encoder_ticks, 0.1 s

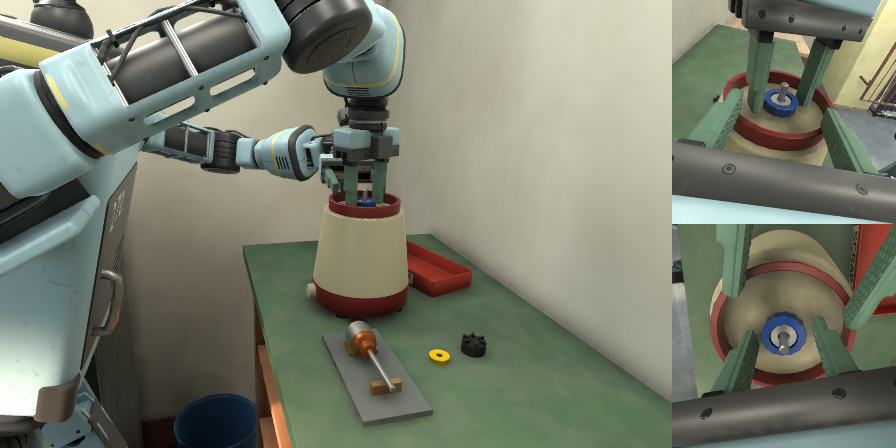R joints 132 0 -115 75 -56 76 130, 480 37 193, 1 0 -100, 91 42 0, 52. L joints 75 46 -62 94 -35 55 -74, 482 83 205, -8 -99 -15, -100 8 0, 76. Torso joints 490. Base. Camera 221 -726 399, 25 92 -30, 97 -25 3
3551,2045,736,2900,1416,2911,3523,52,2901,2568,1346,3118,1645,2669,1201,76,490,0,0,2048

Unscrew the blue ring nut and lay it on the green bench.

3572,2035,705,2898,1451,2893,3736,52,2902,2568,1338,3117,1630,2670,1195,76,490,0,0,2048
